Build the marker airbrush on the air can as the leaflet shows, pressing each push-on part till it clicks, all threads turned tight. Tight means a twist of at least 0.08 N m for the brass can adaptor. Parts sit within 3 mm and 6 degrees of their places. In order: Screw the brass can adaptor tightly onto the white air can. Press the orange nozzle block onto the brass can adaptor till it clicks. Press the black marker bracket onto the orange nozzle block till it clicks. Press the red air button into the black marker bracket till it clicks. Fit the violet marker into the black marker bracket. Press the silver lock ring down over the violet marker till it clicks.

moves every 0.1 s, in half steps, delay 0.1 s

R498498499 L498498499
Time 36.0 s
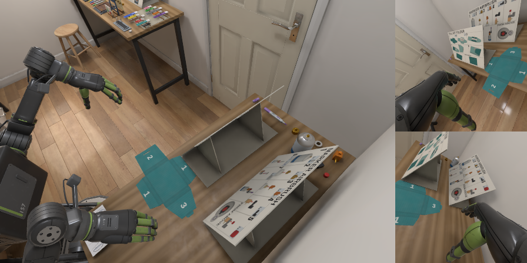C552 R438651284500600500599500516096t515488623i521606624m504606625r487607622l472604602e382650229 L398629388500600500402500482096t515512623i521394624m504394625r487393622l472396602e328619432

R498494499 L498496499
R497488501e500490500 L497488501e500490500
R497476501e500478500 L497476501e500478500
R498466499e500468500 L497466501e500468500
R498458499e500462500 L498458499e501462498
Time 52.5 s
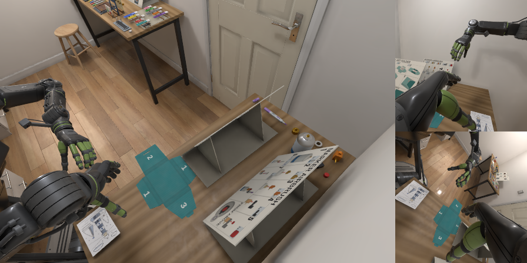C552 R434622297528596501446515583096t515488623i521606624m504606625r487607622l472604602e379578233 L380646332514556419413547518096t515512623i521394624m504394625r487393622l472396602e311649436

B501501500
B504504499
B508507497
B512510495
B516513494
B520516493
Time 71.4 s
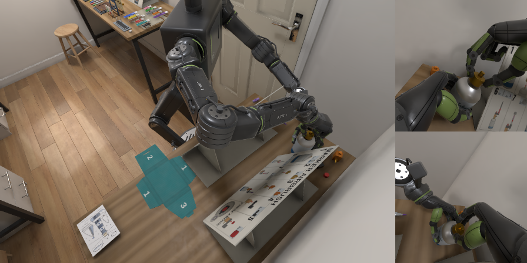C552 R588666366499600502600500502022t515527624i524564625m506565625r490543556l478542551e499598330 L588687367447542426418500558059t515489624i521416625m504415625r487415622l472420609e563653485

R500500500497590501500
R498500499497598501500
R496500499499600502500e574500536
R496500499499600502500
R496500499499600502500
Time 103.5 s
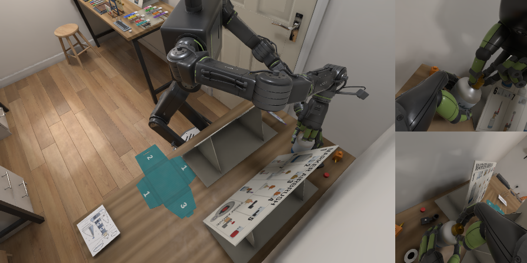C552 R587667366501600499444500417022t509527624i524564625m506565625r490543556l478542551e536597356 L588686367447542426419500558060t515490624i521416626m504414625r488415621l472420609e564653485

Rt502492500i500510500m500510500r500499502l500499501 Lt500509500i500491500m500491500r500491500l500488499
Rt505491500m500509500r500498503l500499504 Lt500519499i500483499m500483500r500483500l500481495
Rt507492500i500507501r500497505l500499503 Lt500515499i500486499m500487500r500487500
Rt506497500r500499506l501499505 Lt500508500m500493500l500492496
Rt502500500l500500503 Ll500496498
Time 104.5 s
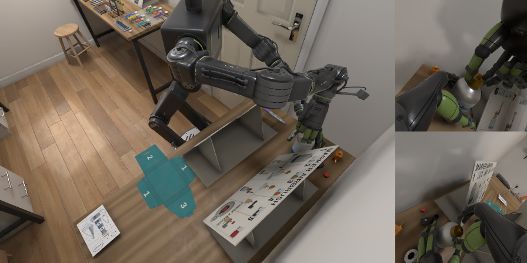C552 R587667366501600499444500417043t515518624i524576626m506576625r490540565l478540558e537596356 L589687368448542426418500558096t515509624i522397625m504397625r488398622l472398604e565652486

R499442504499494497500t500502500i500498500m500499500r500500501l501499501 L502490511e510490507
R500430507499486494500t500507500i500496500m500497500r500500499l500500499e488446504 L514482526e515490521
R502434511497478493500t500498501i500502500m500501501r500500501l500500501e486444503 L527474544e523488539
R505450515495470490500i500502500e483462496 L539466561
R506468516497466486500e482474491 L536458569505502496500
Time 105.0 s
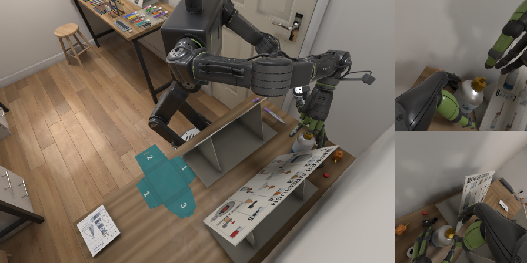C552 R587653367505600499453501412034t515523624i524572625m506573625r490540565l479539559e534584356 L592684373448542426418500558096t515509624i522397625m504397625r488398622l472398604e569650491

R506476516497466486500t500498500e480482487 L518456571512506489500
R504478519499466487500e480484487 L495458566520510484500
R505474525500466486500e482486488 L471464555525512480500
R505470529499466487500 L459466545525512480500
R502470530499470490500 L454464542523508484500e525390521
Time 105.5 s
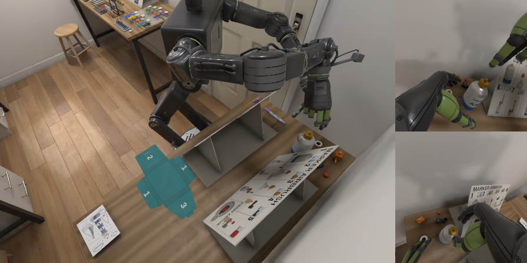C552 R590646372518598501484504401040t515520624i524574625m506574625r490540566l479539560e528578353 L595674390449557436422501562096t515509624i522397625m504397625r488398622l472398604e581629508

R502474530499476490500 L452462540520506484500e511428526
R504470534500474488500e491498492 L444454545520506484500
R503462543500468488500 L438444551518504483500
R503456550500466488500 L435436553519502481500
R503452554502466487500 L432434553519502481500
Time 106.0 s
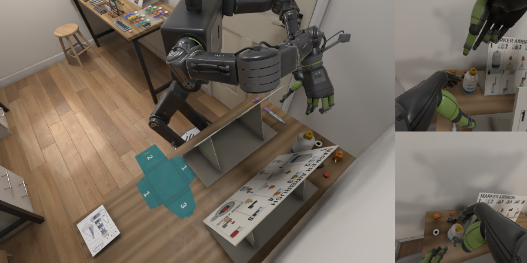C552 R592637382528596508516503401040t515519624i524574625m506574625r490540566l479539560e523574350 L580661405459577452425501566096t515509624i522397625m504397625r488398622l472398604e584608520

R503450557502464487500 L434432555521504483500
R502452556503464488500 L437436557521504483500e492422516
R503452554504466486500 L440436559522502481500
R501454553504466486500e485486497 L444436561525504480500
R498458554506464487500 L450436565525506480500
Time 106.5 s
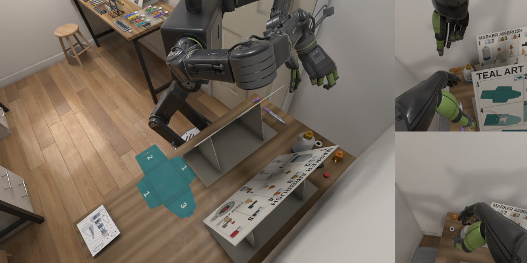C552 R594625396535592519544501410040t515519624i524574625m506574625r490540566l479539560e520571350 L566646419472590466426502567096t515509624i522397625m504398625r488398622l472398604e583593525

R498460551508464488500 L455438569526506479500
R496464547509464489500 L465444565528504480500
R494468546509464489500 L473454559526506481500
R493472543509466489500 L480462549521506483500
R493474543510466492500 L485470541516504487500e474458514
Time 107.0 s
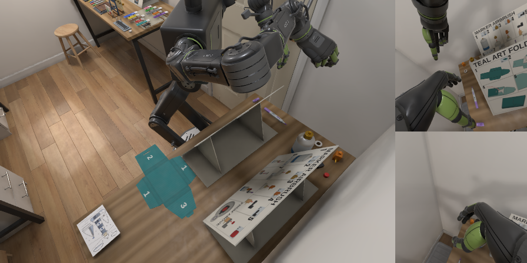C552 R593615411535586537572500431040t515519624i524574625m506574625r490540566l479539560e516571347 L556631437490599488428501570096t515509624i522397625m504398625r488398622l472398604e575572529

R492478538512468493500 L491476532514504490500
R492480535512470493500 L493482526513504492500
R491486528509474494500e490512489 L494488517508502495500
R493490522508480495500e490508489
R492492519507484497500
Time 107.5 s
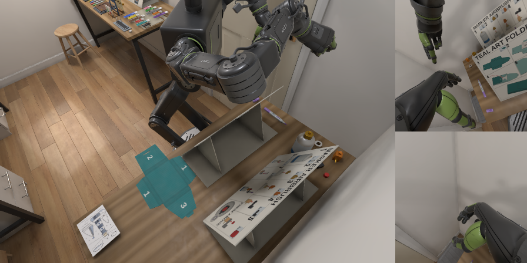C552 R591609421528580554589500454040t515519624i524574625m506574625r490540566l479539560e514575343 L555625446500600499430500572096t515509624i522397625m504398625r488398622l472398604e570564533

R493492515506486499500
R496494509504490498500
hold
hold
hold
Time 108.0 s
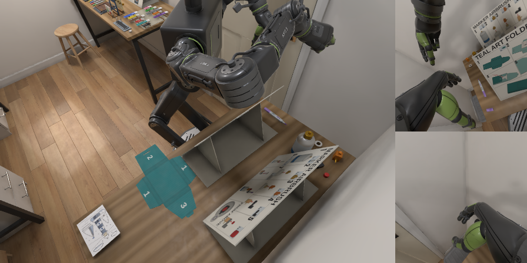C552 R590608425523577560593499464040t515519624i524574625m506574625r490540566l479539560e513577342 L555625446500600500430500572096t515509624i522397625m504398625r488398622l472398604e570564533

hold
hold
L498500499
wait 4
Li500499500r500508501l500502501
Lt500502500i501498500m501498500r500536494l502520506
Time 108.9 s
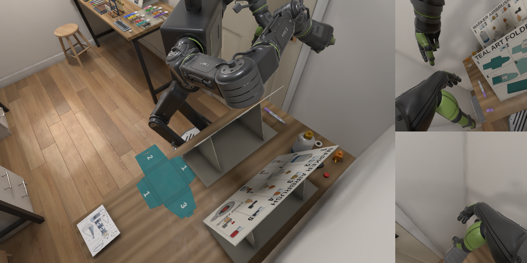C552 R590608424523577560593500464040t515519624i524574625m506574625r490540566l479539560e513577342 L555625445500600500430500572096t515509624i522397625m504398625r488398622l472398604e570564532

Lt500503499i502498499m502497500r501555472l505550497
Lm502497500r502550449l507560470
Li501498499m501498500r502525456l505539452
Lr501506474
Ll500499484
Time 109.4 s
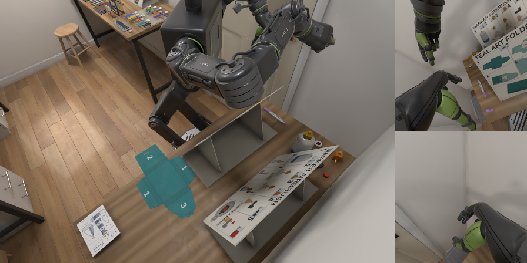C552 R590608424523577560593499464040t515519624i524574625m506574625r490540566l479539560e513577342 L555625445500600500430500572096t515511623i523399626m506394626r490460573l479463570e570564532

Lr500500495
Lr500500498l500500498 B500500499
B500500494
B500499485
Ll500500499 B500499474
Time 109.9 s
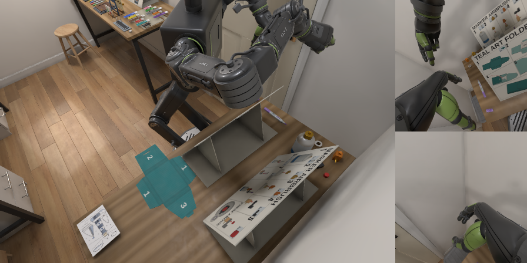C552 R590608423524577559593500463040t515519624i524574625m506574625r490540566l479539560e512577342 L554625445500600500431500573096t515512623i523399626m506394626r490460566l479461561e570564532

B499498465
B499498457
B500497449
B500497441
B499497435
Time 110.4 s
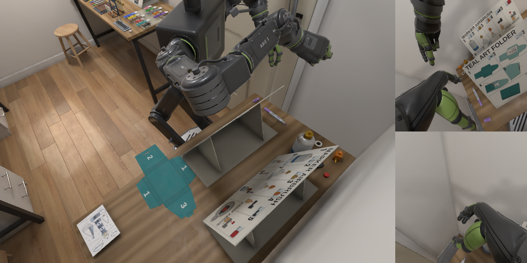C552 R582608405533577555586499449040t515519624i524574625m506574625r490540566l479539560e494577337 L550625432500600500444500583096t515512623i523399626m506394626r490460566l478461560e579564517

B499497430
B499496426
B499496423
B499496421
B499496421
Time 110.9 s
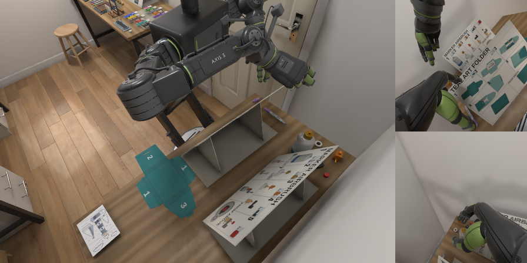C552 R561608377547577543568500427040t515519624i524574625m506574625r490540566l479539560e459577337 L538625412500600500469500595096t515512623i523399626m506394626r490460566l478461560e589564487

B499496421
B498497423
B498497427
B499497431
R499498504 B500497436
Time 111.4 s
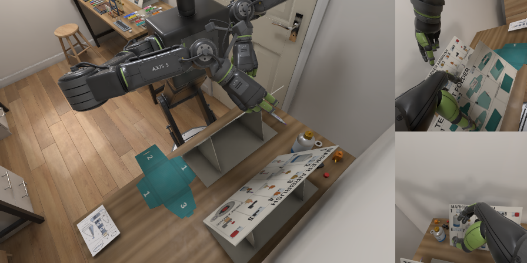C552 R532608356558577528544499410040t515519624i524574625m506574625r490540566l479539560e422577347 L520625396500600500498500600096t515512623i523399626m506394626r490460566l478461560e591564452

B500497442
B499497450
B499498458
B500499466
B500499475
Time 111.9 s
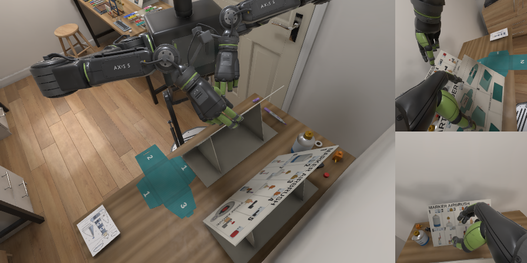C552 R510608347562577516526500403040t515519624i524574625m506574625r490540566l479539560e399577360 L506625388500600500518500598096t515512623i523399626m506394626r490460566l478461560e586564428

B500499485
hold
hold
hold
hold
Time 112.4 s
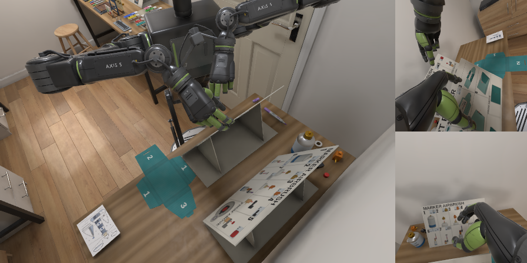C552 R506608346563577514522500402040t515519624i524574625m506574625r490540566l479539560e394577364 L503625387500600500521500598096t515512623i523399626m506394626r490460566l478461560e584564422

hold
hold
L522492493499492497500t500496501i501499500m500502500
L545484482500482493500t500482502i501509500m500512500
L567480474500474488500
L579480470500470488500t500487500i500509499m500511500
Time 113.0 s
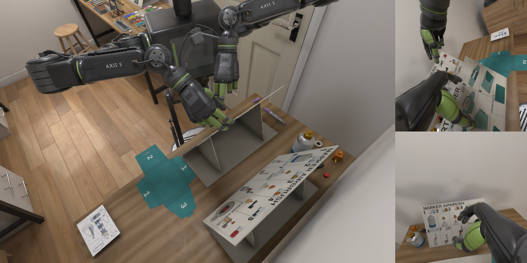C552 R505608346563577514522500402040t515519624i524574625m506574625r490540566l479539560e394577364 L508624385502600500515500599092t515506624i524401626m506398626r490460566l478461560e586564425

L590484468500466488500t500490500i500508499m500512500
L596488469501464491500t500487500i500510500m500512500
L600494472500466493500t500493500i500512500m500512500e528514537
L602502476501468496500t500496500i500511500m500511500e530520538
L600512482499468497500t500498500i500505500m500505500e532530535
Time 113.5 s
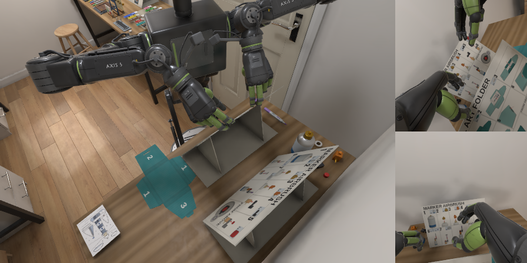C552 R506608346563577514522500402040t515519624i524574625m506574625r490540566l479539560e394577364 L533621376510599503483498599052t515485625i524418626m506418626r490460566l478461560e593567434

L600520486497468501500i500504500m500504500e534538539
L599528491497470505500t500497500e537546546
L599536495495474508500m500503499r500500499l501499499e537552553
L594544502492476509500t501491498i499505499m500505498r500500497l501499498e536556559
L592550505489476510500t500499500i499500500m501500500r500500499l501500500e529558562
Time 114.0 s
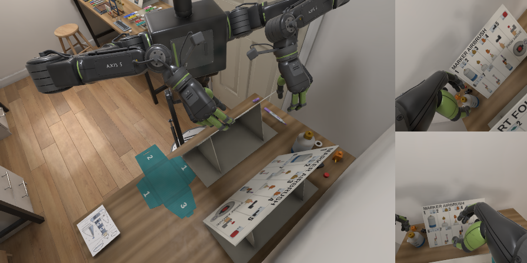C552 R506608346563577514522499402040t515519624i524574625m506574625r490540566l479539560e394577364 L561628372505600504456498590042t515482625i524425626m506425625r490460566l478461560e603579447

L589554503489478510500i500499500m500499501r500500501
L587554502489478510500l500500501
L585554498491478506500m500499500
L583558494494478506500
L580562490495478504500
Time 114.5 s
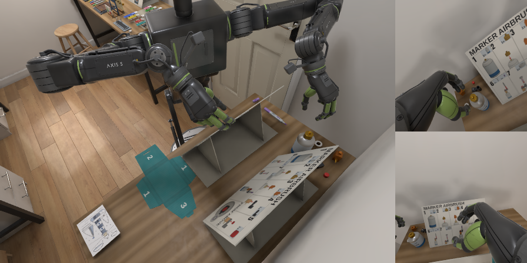C552 R506608346563577514522499402040t515519624i524574625m506574625r490540566l479539560e394577364 L586643372496600495438501578040t515481625i524426625m506426625r490460566l479461560e609593462

L578562486497478501500
L575564480499480497500e500506478
L570566474502480497500e499502461
L565566470505482496500e496500447
L558568469506482494500e494506436
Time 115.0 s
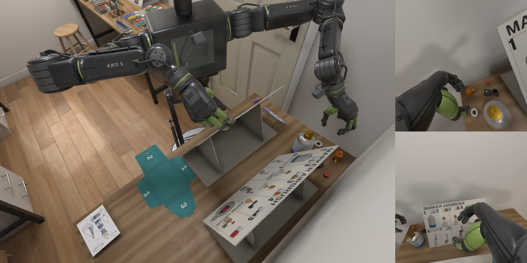C552 R506608346562577514522499402040t515519624i524574625m506574625r490540566l479539560e394577364 L608661367496600494424501564041t515481625i524425625m506425625r490460566l479461560e609598460

L550564471506484494500e493514438
L540560476505488496500e491514444
L528552482502492497500
L518544488502494497500
L509536494
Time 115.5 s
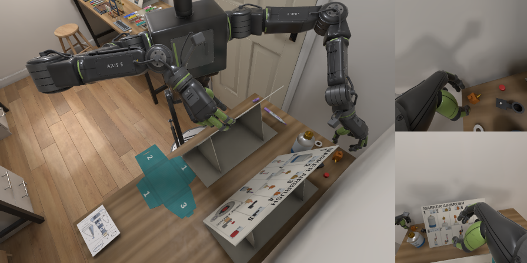C552 R506608346562577514522500402040t515519624i524574625m506574625r490540566l479539560e394577364 L622680360499600499416500554041t515481625i524425625m506425625r490460566l479461560e607601445

L502528497501498498500
L500516500
L496502499498500499500
hold
hold
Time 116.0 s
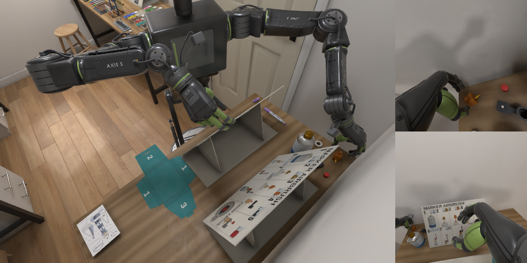C552 R506608346563577514522499402040t515519624i524574625m506574625r490540566l479539560e394577364 L624687359500600500415500553041t515481625i524425625m506425625r490460566l479461560e607604441

hold
hold
hold
L496496499
hold
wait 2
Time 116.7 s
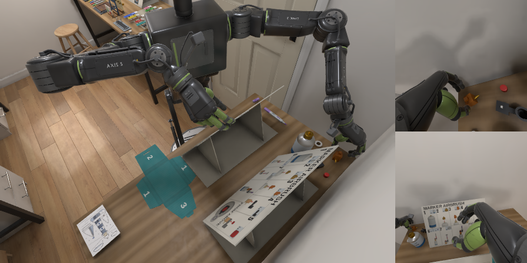C552 R506608346563577514522499402040t515519624i524574625m506574625r490540566l479539560e394577364 L624686359500600500415500553041t515481625i524425625m506425625r490460566l479461560e606604441

L499512502
L500526500
L500530500
L497526501t500494500i500505500m500505500
L497520501
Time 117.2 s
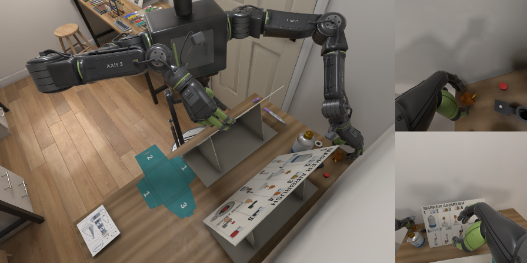C552 R506608346562577514522500402040t515519624i524574625m506574625r490540566l479539560e394577364 L624692359500600500415500553041t515481625i524426625m506425625r490460566l479461560e606606440

L499514502t500494500i500505500m500505500
L498506503t500495500i500505500m500505500
L496500502t500495500i500505500m500505500e500510500
L497498501t500495500i500505500m500505500
Lt500495500i500505500m500505500
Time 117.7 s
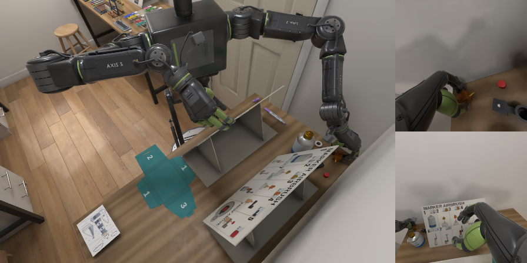C552 R506608346563577514522499402040t515519624i524574625m506574625r490540566l479539560e394577364 L624695359500600500415500553023t515472625i524434625m506434625r490460566l479461560e606609439

Lt500499500i500501500m500501500
Lt500494498i500502499m500502499r500500499l500500499
Lt501488496i499504498m500504498r500500497l500500497
Lt501484495i499507498m499506497l501500497
L499492502t501486496r500500497
L499472502i499508498m499507497r500500497l501499497
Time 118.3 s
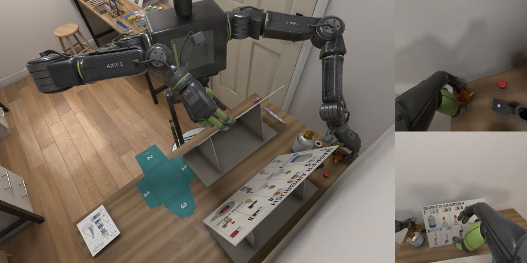C552 R506608346563577514522499402040t515519624i524574625m506574625r490540566l479539560e394577364 L624695359500600500415500553020t515470624i524435625m507435625r490460564l479461557e606609439

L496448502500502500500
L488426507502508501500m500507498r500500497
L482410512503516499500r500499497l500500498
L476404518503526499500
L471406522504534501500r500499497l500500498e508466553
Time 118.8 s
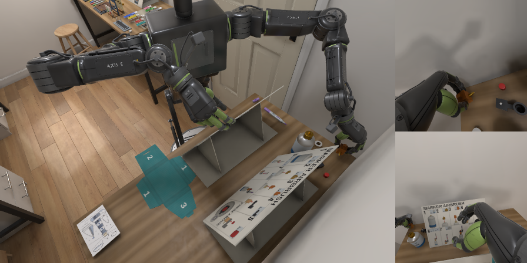C552 R506608346563577514522500402040t515519624i524574625m506574625r490540566l479539560e394577364 L622681360501600501418500558019t515470624i524436625m506436625r490460560l479460554e608604446

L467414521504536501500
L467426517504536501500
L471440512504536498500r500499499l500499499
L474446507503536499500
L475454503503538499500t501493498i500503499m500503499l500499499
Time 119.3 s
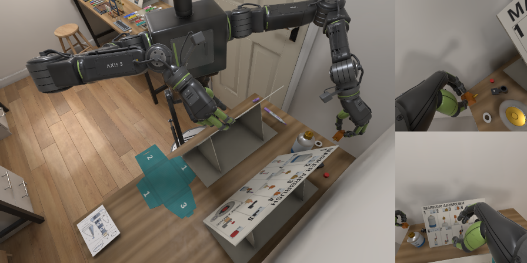C552 R506608346563577514522500402040t515519624i524574625m506574625r490540566l479539560e394577364 L614659365502600504442498581007t516462622i523440624m506440624r490459557l478460552e609598459

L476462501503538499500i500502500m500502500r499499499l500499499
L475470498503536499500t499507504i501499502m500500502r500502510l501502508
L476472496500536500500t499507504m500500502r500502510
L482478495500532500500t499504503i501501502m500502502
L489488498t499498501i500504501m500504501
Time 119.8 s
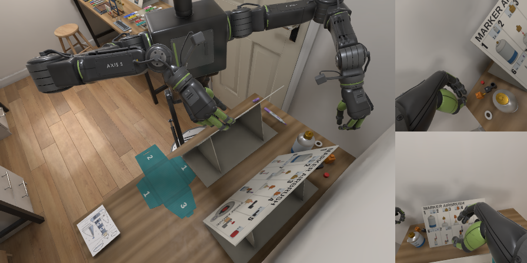C552 R506608346563577514522500402040t515519624i524574625m506574625r490540566l479539560e394577364 L608650365505600505473497596004t516462624i524442625m506442625r490460564l479461557e609597462

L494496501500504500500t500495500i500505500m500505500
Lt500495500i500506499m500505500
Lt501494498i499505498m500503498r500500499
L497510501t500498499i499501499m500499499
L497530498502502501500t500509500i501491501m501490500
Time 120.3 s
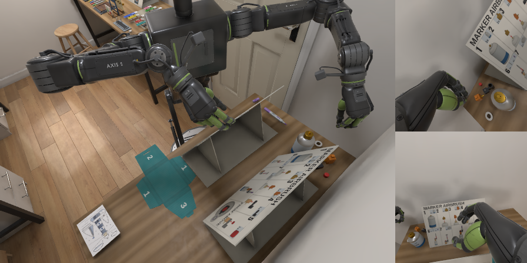C552 R506608346563577514522499402040t515519624i524574625m506574625r490540566l479539560e394577364 L607649364505600504481497598000t515458624i524448625m506448625r490460566l479461559e609597462

L499552494501504503500t500520501i502481502m500482501r500500501
L507570490499506502500t500522500i500483500m500480500r500500501
L513580487496506502500i499486499m500486500
L520578484494508501500
L525570480493508503500t500503500
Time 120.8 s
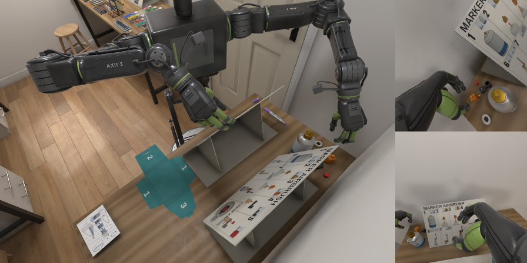C552 R506608346563577514522499402040t515519624i524574625m506574625r490540566l479539560e394577364 L609665362503600504485496599035t515478624i524430625m506427625r490460566l479461559e609601458

L524558475494506506500e495512463
L517548478495504504500
L509542487
L501538496497502501500
L498528499
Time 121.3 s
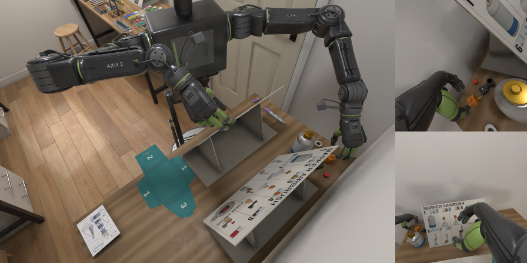C552 R506608346562577514522500402040t515519624i524574625m506574625r490540566l479539560e394577364 L614681356500600501490499600041t515481624i524426625m506425625r490460566l479461559e609605450

L499518502
hold
hold
hold
L497512501
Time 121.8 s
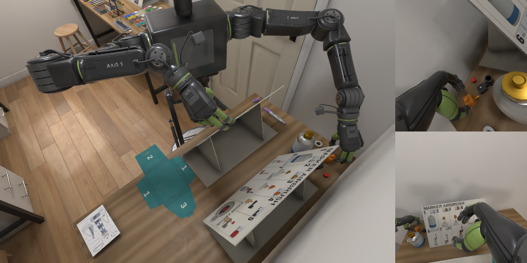C552 R506608346563577514522499402040t515519624i524574625m506574625r490540566l479539560e394577364 L615686356500600499491501600041t515481624i524426625m506425625r490460566l479461559e608607449

L500528500500498500500
L501532503
L501526503t500494500i500504500m500505500
L497520501
L497514501i500504500m500505500
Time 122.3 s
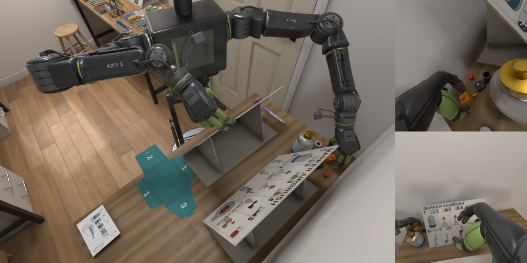C552 R506608346562577514522500402040t515519624i524574625m506574625r490540566l479539560e394577364 L615693356500600500490500599039t515480624i524426625m506426625r490460566l479461559e608610447

L497506501t500496500i500504500m500505500
Lt500496500i500504500m500505500
Li500504500m500505500
Lt500496500i500504500m500505500
Lt500496500i500504500m500505500
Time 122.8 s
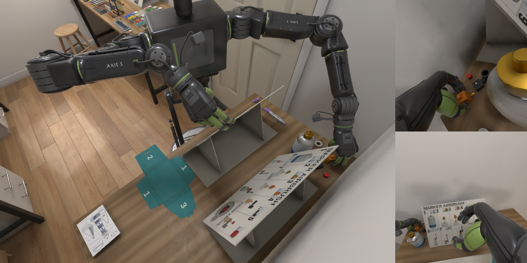C552 R506608346563577514522499402040t515519624i524574625m506574625r490540566l479539560e394577364 L615695356500600500490500599024t515473624i524434625m506435625r490460566l479461559e608611446

Lt500501500i500504500m500500499
Lt500499500i500501500m500501500
Lt500493498i500502499m500503498r500500499
L499494502t501486496i499503498m499507498r500500497l500500497
L499474502t501484495i499506498m499508497
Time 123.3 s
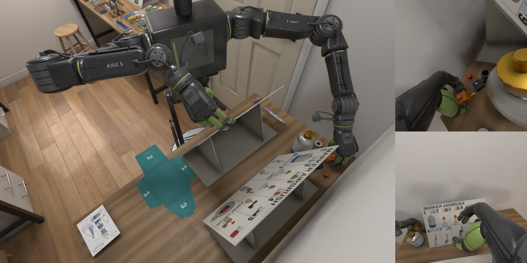C552 R506608346563577514522499402040t515519624i524574625m506574625r490540566l479539560e394577364 L615695356500600500490500599022t515473625i524436625m507436625r490460566l479461559e608611446

L498450503r500500497
L495426511500502500500t501487496r500500497l501499498e508470529
L493410522497506501500r500500497l501499498e509470544
L490404534495510504500r500500497l501499498e507478559
L488404545494512506500r500500497l500500498e504480567
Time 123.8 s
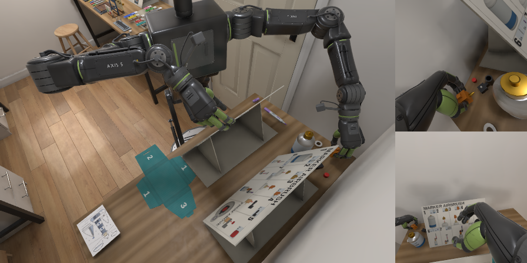C552 R506608346563577514522500402040t515519624i524574625m506574625r490540566l479539560e394577364 L615681358500600498492502600019t515471624i524436625m506437625r490460561l479460555e609606453

L479406546495516504500e502488566
L468412546496522502500r500499497l500500498e498494561
L449424538498528499500
L432434527502534497500
L425452516503536495500r499499499l500499499
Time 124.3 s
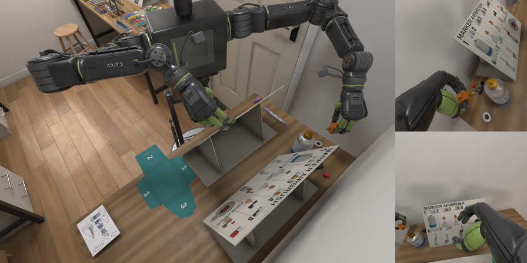C552 R506608346562577514522499402040t515519624i524574625m506574625r490540566l479539560e394577364 L608657369497600494510506599019t515471624i524436625m506437625r490459557l479460552e610603471

L427464505503536495500
L440468497505536496500
L455472492504534498500t500487497r500498499l500499499
L470480488503532499500
L481490485504528501500
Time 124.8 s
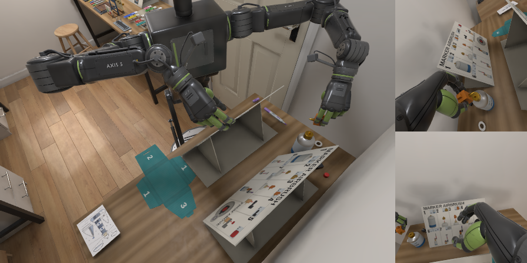C552 R506608346563577514522500402040t515519624i524574625m506574625r490540566l479539560e394577364 L591647370500600498542502591019t515471624i524436625m506437625r490458556l478458551e610601467

L487510487504520501500
L491528492502514501500
L495534497
L497528501500502500500
L496514502
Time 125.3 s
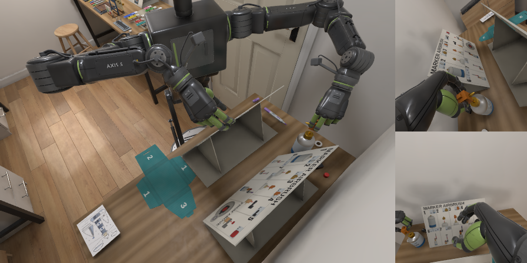C552 R506608346562577514522500402040t515519624i524574625m506574625r490540566l479539560e394577364 L588653367500600500557500582019t515471624i524436625m506437625r490457556l478458551e610601460

hold
hold
hold
L498502503
L498508503498502499500
L498508503498504499500
